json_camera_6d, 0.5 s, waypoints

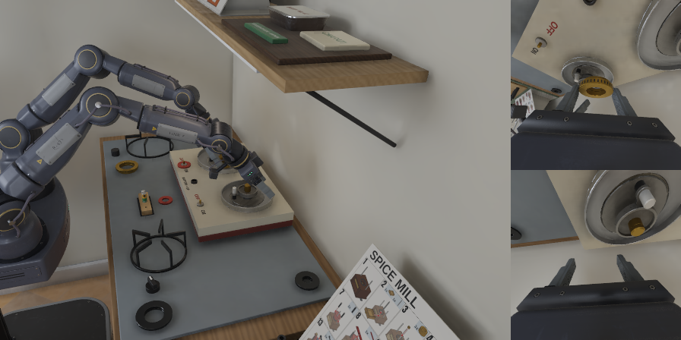R 31 48 1263, 57 61 55, -28 -49 83, 78. L -101 -39 1350, 50 84 21, 39 -44 81, 63. Base. Camera 827, 4 -87 -50
{"right": {"position": [0.031, 0.048, 1.263], "rotation": [-0.772, 0.626, 0.108, -0.279, -0.487, 0.828], "gripper": 0.078}, "left": {"position": [-0.101, -0.039, 1.350], "rotation": [-0.772, 0.319, 0.549, 0.392, -0.440, 0.808], "gripper": 0.063}, "base": [0.000, 0.000, 0.000]}

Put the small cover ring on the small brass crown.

{"right": {"position": [0.084, 0.127, 1.172], "rotation": [-0.786, 0.558, 0.265, -0.060, -0.496, 0.866], "gripper": 0.078}, "left": {"position": [-0.030, 0.009, 1.312], "rotation": [-0.779, 0.338, 0.528, 0.357, -0.452, 0.817], "gripper": 0.057}, "base": [0.000, 0.000, 0.000]}
